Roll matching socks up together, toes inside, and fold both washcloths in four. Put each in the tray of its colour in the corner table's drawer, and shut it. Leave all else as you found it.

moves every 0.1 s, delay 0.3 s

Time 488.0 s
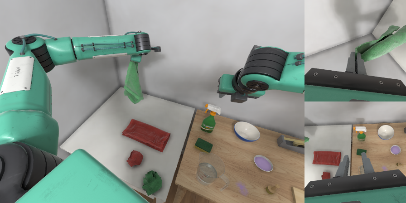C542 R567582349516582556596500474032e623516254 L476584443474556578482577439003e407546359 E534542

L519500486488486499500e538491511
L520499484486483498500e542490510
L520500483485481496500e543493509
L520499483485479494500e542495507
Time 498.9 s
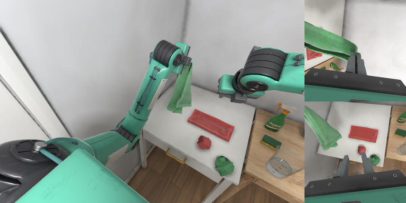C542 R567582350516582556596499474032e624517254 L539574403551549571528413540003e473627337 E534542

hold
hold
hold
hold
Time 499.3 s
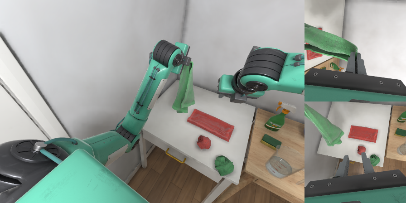C542 R566583349515582556596500474032e621516254 L538575402550549571528413540003e470627337 E534542

hold
hold
hold
hold
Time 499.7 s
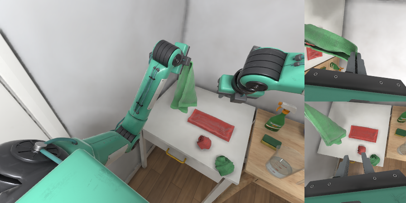C542 R567582349516582556596500474032e622516254 L538574402550549571528413540003e471627337 E534542

E488501
E465504
E440506
E430508
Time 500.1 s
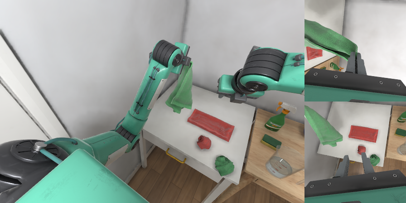C542 R567582349515582556596500474032e622516254 L538574402550549571528413540003e471627337 E534542

E442506
hold
hold
hold
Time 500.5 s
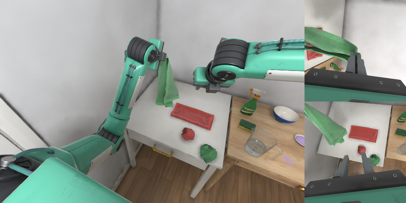C543 R542582361504582558600500493032e615516278 L504574407536549580520413544003e451627330 E523543

hold
hold
hold
hold
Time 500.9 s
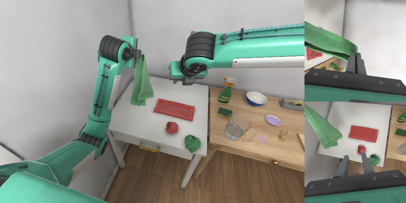C544 R527582365498582558600500505032e609516292 L483574407526549583515413546003e440626324 E516544

hold
hold
hold
hold
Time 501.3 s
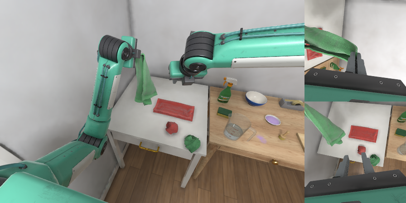C544 R526582365498582558600500505032e609516292 L483574407526549583515413547003e439626324 E516544

hold
hold
hold
hold
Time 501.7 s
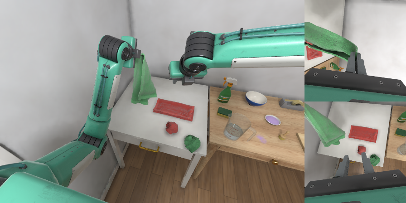C544 R526582365498582558600500505032e609516292 L483574407526549583515413547003e439626324 E516544

hold
hold
hold
hold
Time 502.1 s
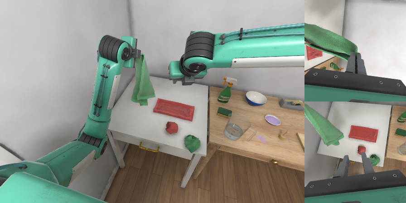C544 R526582365498582558600500505032e609516292 L483574407526549583515413547003e439626324 E516544

hold
hold
hold
hold
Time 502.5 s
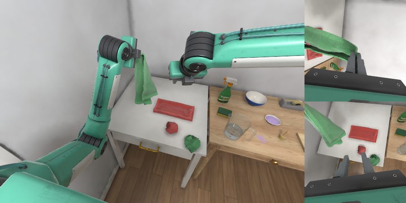C544 R526582365498582558600500505032e609516292 L483574407526549583515413547003e439626324 E516544

hold
hold
hold
hold
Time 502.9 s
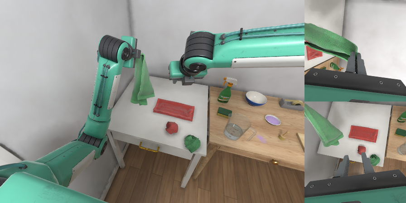C544 R526582365498582558600500505032e609516292 L483574407526549583515413547003e439626324 E516544

hold
hold
hold
hold
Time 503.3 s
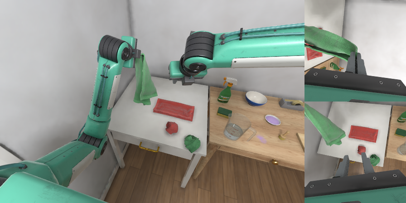C544 R526582365498582558600500505032e609516292 L483574407526549583515413547003e439626324 E516544

hold
hold
hold
hold
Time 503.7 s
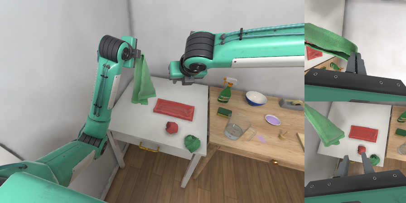C544 R526582365498582558600500505032e609516292 L483574407526549583515413547003e439626324 E516544

hold
hold
hold
hold
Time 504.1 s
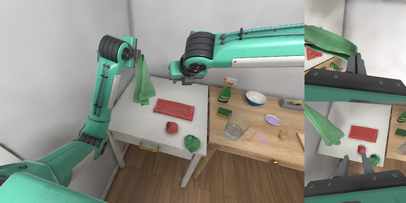C544 R526582365498582558600500505032e609516292 L483574407526549583515413547003e439626324 E516544

hold
hold
hold
hold
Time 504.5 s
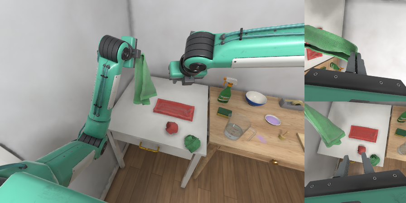C544 R526582365498582558600500505032e609516292 L483574407526549583515413547003e439626324 E516544

hold
hold
hold
hold
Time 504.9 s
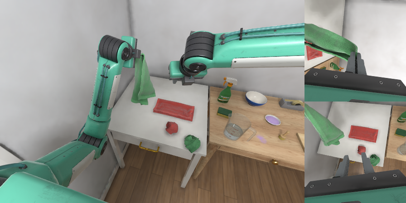C544 R526582365498582558600500505032e609516292 L483574407526549583515413547003e439626324 E516544

hold
hold
hold
hold
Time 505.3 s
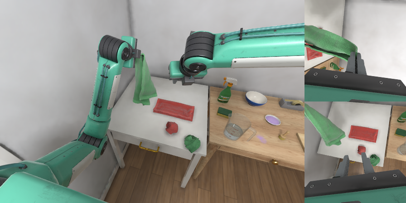C544 R526582365498582558600500505032e609516292 L483574407526549583515413547003e439626324 E516544

hold
hold
hold
hold
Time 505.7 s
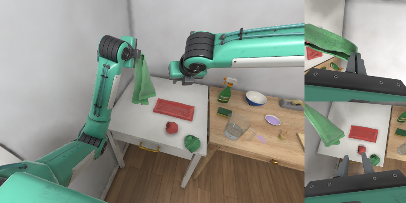C544 R526582365498582558600500505032e609516292 L483574407526549583515413547003e439626324 E516544

hold
hold
hold
hold
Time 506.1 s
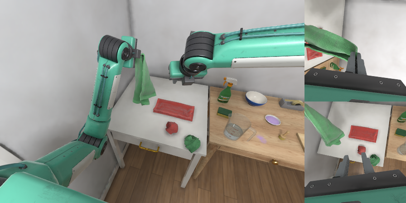C544 R526582365498582558600500505032e609516292 L483574407526549583515413547003e439626324 E516544

hold
hold
hold
hold
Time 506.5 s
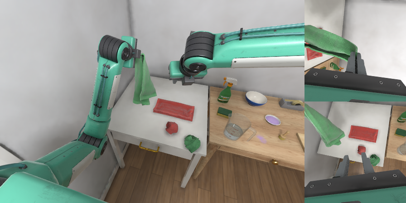C544 R526582365498582558600500505032e609516292 L483574407526549583515413547003e439626324 E516544

hold
hold
hold
hold
